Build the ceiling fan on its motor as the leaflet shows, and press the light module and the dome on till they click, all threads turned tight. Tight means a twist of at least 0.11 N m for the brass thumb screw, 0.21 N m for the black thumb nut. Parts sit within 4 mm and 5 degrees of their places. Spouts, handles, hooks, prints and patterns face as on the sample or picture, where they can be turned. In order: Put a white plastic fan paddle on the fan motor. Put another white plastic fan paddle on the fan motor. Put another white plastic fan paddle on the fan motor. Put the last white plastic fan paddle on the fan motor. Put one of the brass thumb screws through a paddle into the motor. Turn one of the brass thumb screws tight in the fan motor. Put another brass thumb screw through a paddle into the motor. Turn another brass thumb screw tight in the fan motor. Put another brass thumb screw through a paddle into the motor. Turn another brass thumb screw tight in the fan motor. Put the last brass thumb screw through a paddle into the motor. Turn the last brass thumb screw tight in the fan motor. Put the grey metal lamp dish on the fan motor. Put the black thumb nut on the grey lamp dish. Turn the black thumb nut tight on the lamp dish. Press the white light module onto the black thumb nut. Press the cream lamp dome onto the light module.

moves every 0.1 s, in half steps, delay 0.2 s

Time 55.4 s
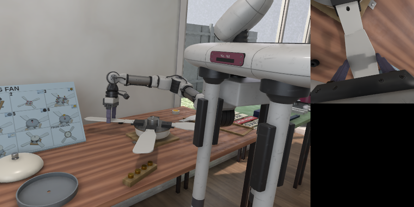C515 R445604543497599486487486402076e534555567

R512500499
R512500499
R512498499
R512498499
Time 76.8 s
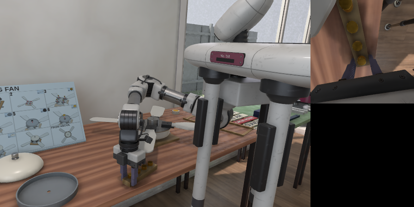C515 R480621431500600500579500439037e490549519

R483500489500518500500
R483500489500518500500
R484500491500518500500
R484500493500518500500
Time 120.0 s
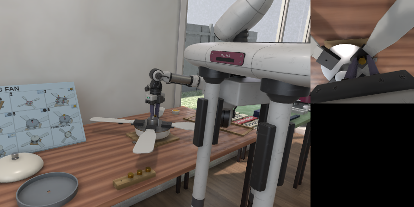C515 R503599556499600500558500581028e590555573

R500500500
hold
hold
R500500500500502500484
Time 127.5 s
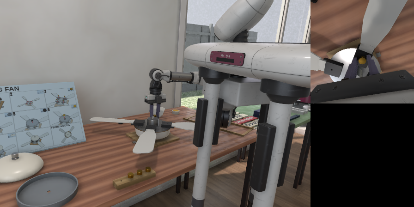C515 R503599556500600500582500557028e591548571

R498502500502388500500
R498500500500430500500
R500500502500474500500
hold
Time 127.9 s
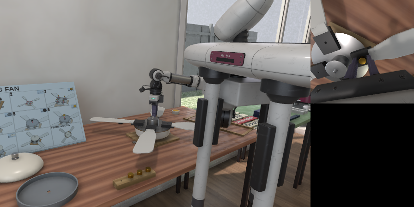C515 R503599555499600501515499599028e590556573

hold
R500500500500502500484
R500500498500510500500
R500500498500552500500
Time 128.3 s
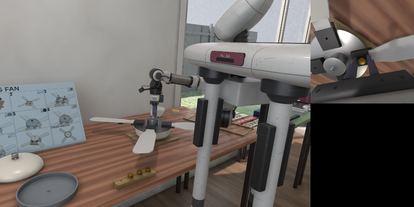C515 R503599556499600501511499599028e590557573

R500500500500596500500
R502500502500618500500
R500500500500622500500
R500500500500474500500
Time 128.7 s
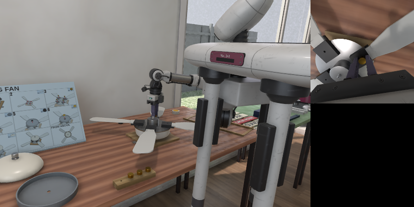C515 R503599556500600501554499584021e590554573

hold
hold
hold
hold
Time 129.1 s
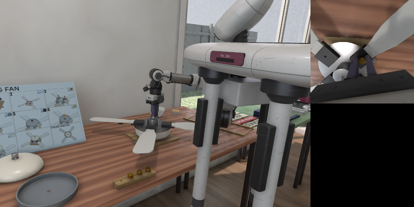C515 R503599556500600501555500584020e590553572

R500500500500534500500
R500500500500566500500
R500500500500568500500
R500500500500552500500
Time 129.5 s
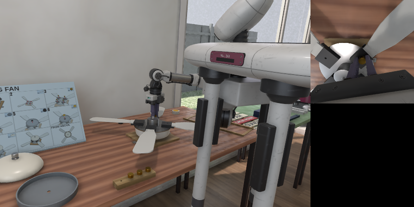C515 R503599556500600501567499574020e590553572

R500500500500530500500
hold
hold
R500500500500514500500
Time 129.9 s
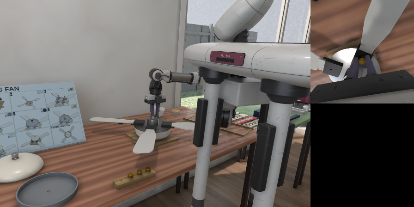C515 R503599556500600501587500550020e591549571

R500500500500524500500
R500500500500518500500
hold
hold
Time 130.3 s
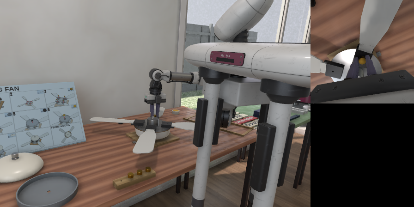C515 R503599556500600501591500541020e591549571

R500500500500514500500
R500500500500524500500
R500500500500520500500
hold
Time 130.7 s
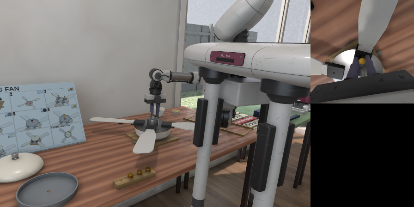C515 R503599556500600501594500535020e591548571

hold
R500500500500512500500
R500500500500524500500
hold
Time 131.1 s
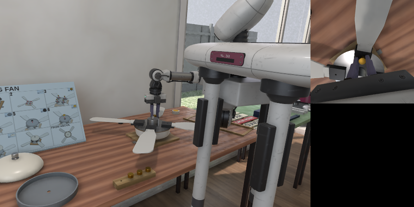C515 R503599556500600501596500529020e591547571

R500500500500508500500
hold
hold
R500500500500512500500
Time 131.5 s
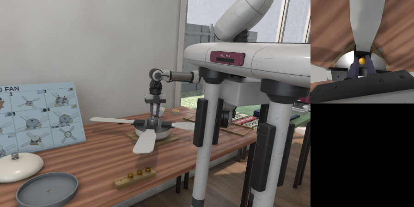C515 R503599556500600501598500519020e591546570

R500500500500524500500
hold
R500500500500508500500
hold
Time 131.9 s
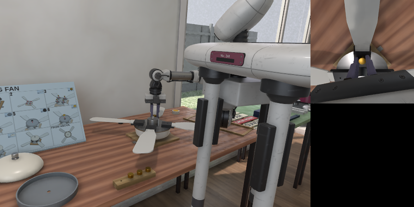C515 R503599556500600501600500509020e591545570

hold
R500500500500514498500
R500500500500524498500
R500500500500518500500
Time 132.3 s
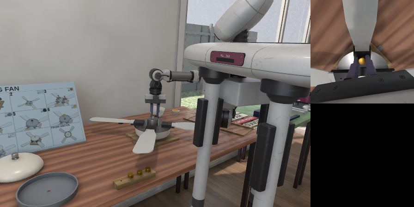C515 R503599556500600501600500508020e591545570

hold
hold
R500500500500514500500
R500500500500524500500
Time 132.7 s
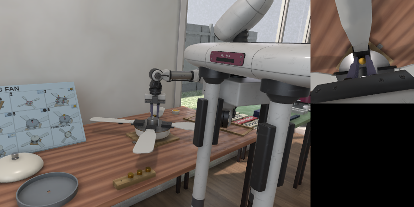C515 R503599556501600500600499498020e591544570

R500500500502520500500
hold
R500500500500502500500
hold
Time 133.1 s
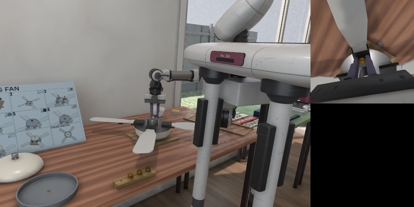C515 R503599556501600501599500486020e591543569

R500500500500502500500
R500500500500512500500
R500500500500522500500
R500500500500518500500
hold
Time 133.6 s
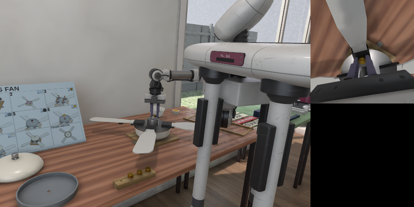C515 R503599556501600501599500483020e591542569

hold
R500500500500502500510
R500500500500502500508
hold
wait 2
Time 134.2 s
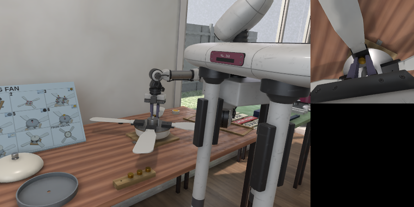C515 R503599556500600501597500476020e592542569

hold
hold
hold
R500500500500452500500
R500500500500404500500
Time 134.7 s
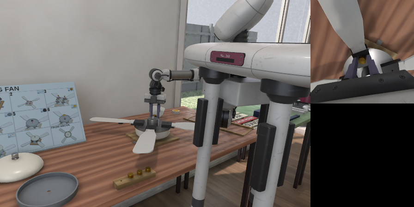C515 R503599556500600501597500475028e592541569

R498500500500384500500
R500500500500384500500
R500500500500384500500e494532508
R500500500500384500500
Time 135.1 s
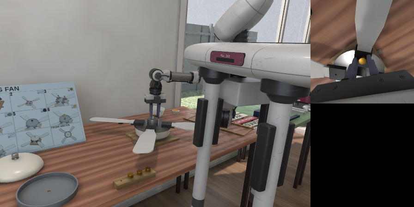C515 R503599556500600501592500540028e591548571

R500500500500382500500
R500500500500390500500
R498502500500430500500
hold
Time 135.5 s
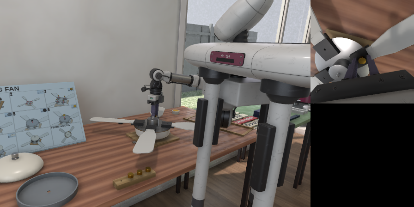C515 R503599556499600500522500598028e590557573

R500500500
hold
R500500500500500500484
R500500500
R500500500500510500500
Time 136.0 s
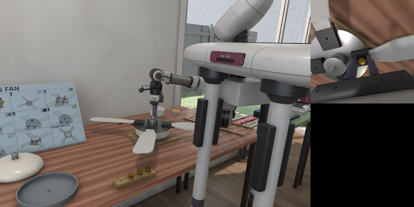C515 R503599556499600500511500599028e590558573

R500500500500552500500
R500500500500596500500
R502500500500618498500
R500500500500458500500
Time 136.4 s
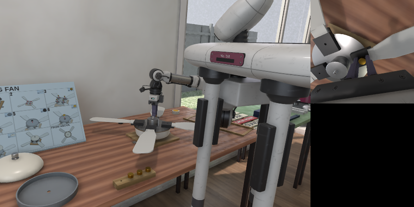C515 R503599556499600501534500594021e590557573

hold
R498500500
hold
hold
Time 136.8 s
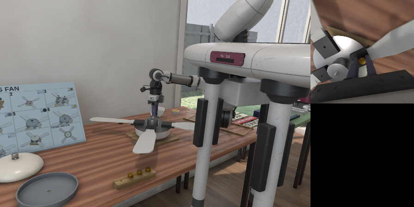C515 R503599555500600500528500596020e590556573

R498500500500532502500
R498500500500564502500
R498500500500568500500
R498500500500554500500
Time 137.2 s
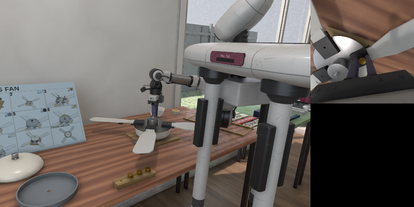C515 R503599555499600501541500591020e590556573

R498500500500532502500
hold
hold
R498500500500512500500
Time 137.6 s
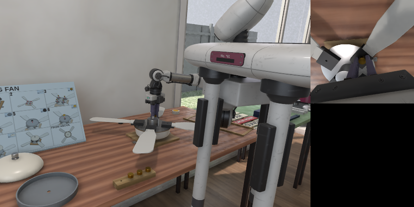C515 R503599556499600501568500573020e590553572

R498500500500522500500
R498500500500518500500
hold
R500500498
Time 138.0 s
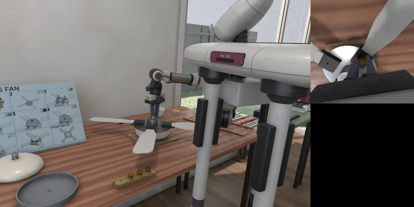C515 R503599556500600501574500567020e590552572

hold
R500500498498504500500
R500500498498514500500
R500500498500522500500
R500500498500518500500
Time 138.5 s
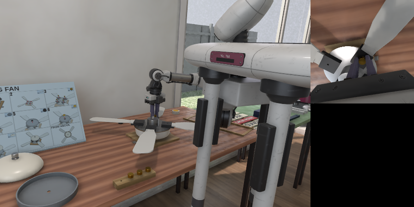C515 R503599556500600501576500565020e591552572

hold
hold
R498500498500514500500
R498500498500524500500
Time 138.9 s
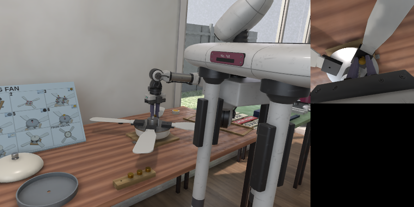C515 R503599556500600501582500557020e591551572

R500500498500518502500
hold
hold
R498500498498512500500
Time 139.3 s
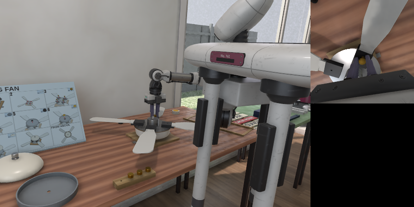C515 R503599556500600501588500548020e591550571

R498500498498522500500
R498500498498518500500
hold
R500500498500504500500
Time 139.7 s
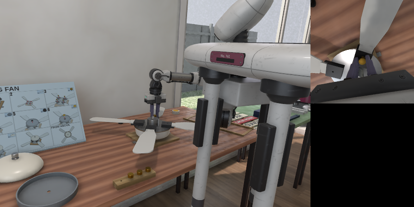C515 R503599556500600501591500541020e591549571

hold
hold
R498500498500512500500
R498500498500522500500
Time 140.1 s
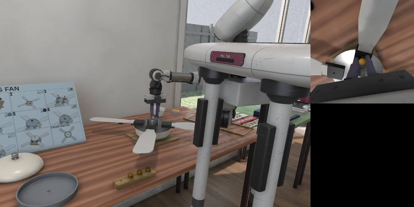C515 R503599556500600501593500537020e591549571

R498500498500518500500
hold
hold
R498500498498514502490
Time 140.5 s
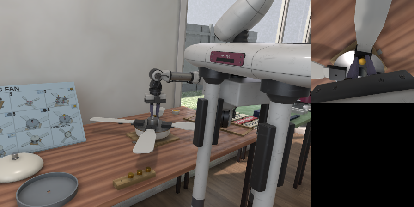C515 R503599556500600501596500528020e591547571

R498500498498524502500
R498500498498518502500
hold
R498500498500502500500
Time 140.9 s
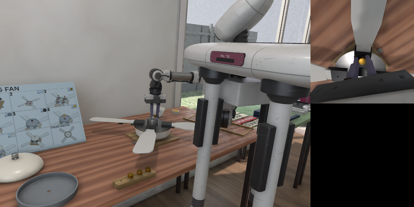C515 R503599556500600501598500519020e591547570

hold
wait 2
R498500498500514500500
R498500498500524500500
R498500498500518502500
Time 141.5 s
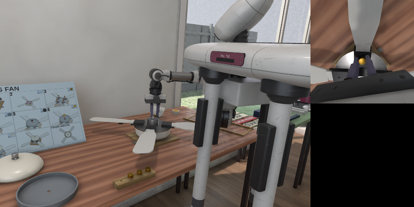C515 R503599556500600501599500516020e591546570

hold
hold
R500500500500500500500
hold
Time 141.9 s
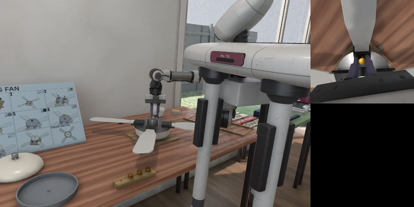C515 R503599556500600501600500506020e591545570

hold
hold
R500500500500500500510
R500500500500500500508
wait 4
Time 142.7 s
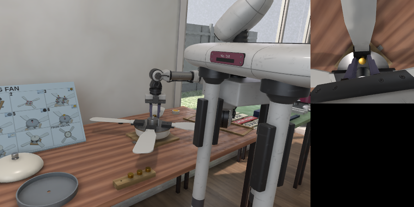C515 R503599556500600501600500506030e591545570

hold
hold
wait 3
R498500500500462500500
R498500500500422500500
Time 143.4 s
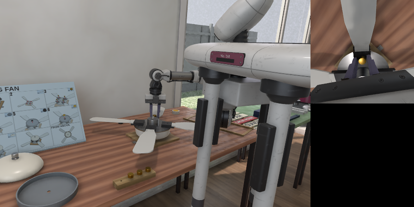C515 R503599556500600501600500506028e592545570

R498500500500404500500
R500500498500402500500
R500500498500402500500
R500500500500402500500
